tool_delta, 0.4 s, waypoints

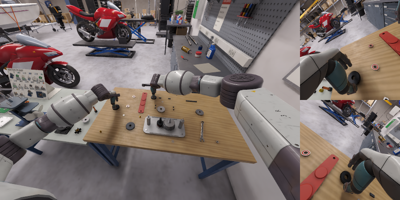R 36 619 714, 1 100 0, 5 0 100, 60, tips 21 18 153, 33 99 155, 9 98 154. L -296 614 587, 1 100 0, 16 0 -99, 67, tips 22 -15 153, 33 -102 155, 9 -102 154. Base. Camera 670, 0 70 72, 100 0 0

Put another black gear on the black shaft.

R500501533500501499499t499500500i500499500 L497498504501500500501t500500500i500500500 B500500500
